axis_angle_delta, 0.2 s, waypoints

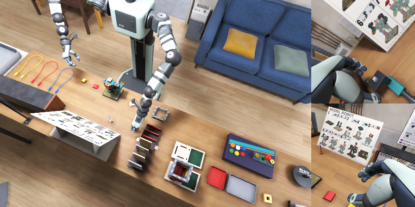R 450 -217 203, -1 58 -82, 100 0 -1, 36, tips 13 15 105, 19 64 105, 5 63 106, -8 34 55. L 646 316 81, -1 -3 -100, -100 4 0, 53, tips 13 -7 105, 20 -73 106, 6 -73 105, -8 -34 55. Base. Camera 964 521 1154, -43 -13 -89, -40 91 6

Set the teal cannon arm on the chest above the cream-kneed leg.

right position: 0.0 0.0 0.0; gripper: 3.6; thumb: 0.0 0.0 0.0; index: 0.0 0.1 0.0; middle: 0.0 0.0 0.0; ring: 0.0 0.0 0.0
left position: 0.0 -0.2 -1.5; rotation: 0.18 -0.98 -0.10 0.1; gripper: 5.3; thumb: 0.0 0.1 0.0; index: 0.0 -0.1 0.0; middle: 0.0 0.1 0.0; ring: 0.0 0.0 0.0
base: 0.0 0.0 0.0
